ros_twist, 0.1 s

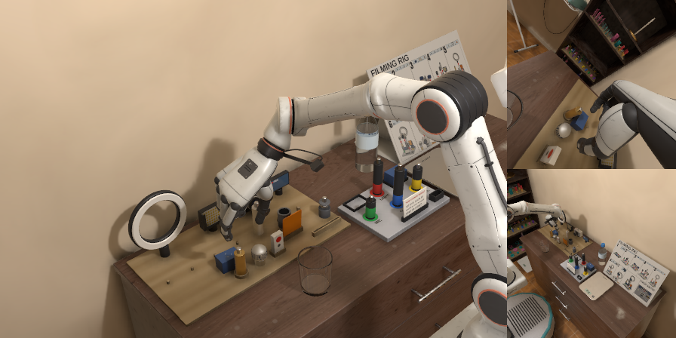R 644 172 925, 20 -1 -98, 1 100 0, 45, tips 21 20 177, 21 112 178, 9 62 106, -14 57 94, -30 55 85. Base. Camera -320 829 1862, 67 -49 -55, -62 -78 -7

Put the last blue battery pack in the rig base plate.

twist: {linear: {x: 0.037, y: 0.108, z: -0.132}, angular: {x: -0.02, y: 0.02, z: 0.36}}
gripper: {position: 0.045}
thumb: {thumb_x: 0.000, thumb_y: 0.000, thumb_z: 0.000}
index: {index_x: 0.000, index_y: 0.000, index_z: 0.000}
middle: {middle_x: 0.000, middle_y: 0.000, middle_z: 0.000}
ring: {ring_x: 0.000, ring_y: 0.000, ring_z: 0.000}
little: {little_x: 0.000, little_y: 0.000, little_z: 0.000}
cmd_vel: {linear: {x: 0.000, y: 0.000}, angular: {z: 0.00}}
